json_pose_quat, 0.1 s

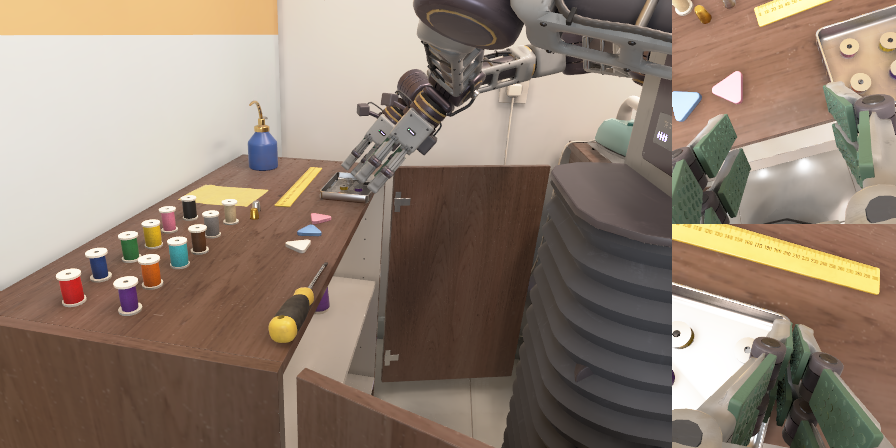R 596 -466 858, 61 -1 -79, -2 -100 0, 2. L 517 -253 904, 60 0 -80, -1 -100 0, 70. Camera 388 639 1160, 21 -90 -37, -97 -23 1
{"right": {"position": [0.596, -0.466, 0.858], "rotation": [0.004, 0.947, -0.009, 0.320], "gripper": 0.002}, "left": {"position": [0.517, -0.253, 0.904], "rotation": [0.000, 0.948, -0.004, 0.318], "gripper": 0.070}}

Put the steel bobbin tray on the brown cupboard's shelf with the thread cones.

{"right": {"position": [0.600, -0.430, 0.858], "rotation": [0.001, 0.947, -0.001, 0.320], "gripper": 0.000}}
